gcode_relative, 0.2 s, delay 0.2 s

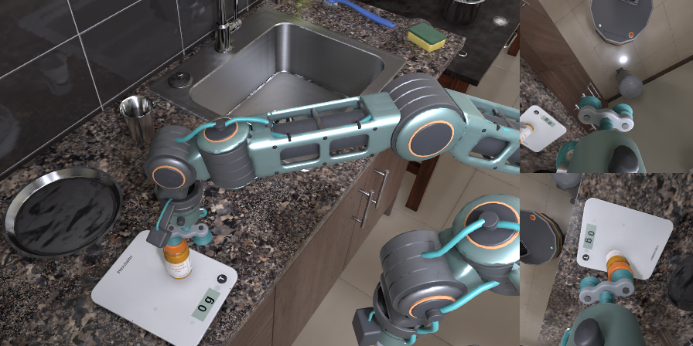R 729 -260 1041, 2 0 -100, 99 -12 1, 0. L 488 -11 1098, 0 0 -100, 0 100 0, 40. Camera 682 198 1699, -10 -66 -75, -99 15 0

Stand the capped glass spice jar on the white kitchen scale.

T1 G91 G1 X0.0 Y0.5 Z-4.3
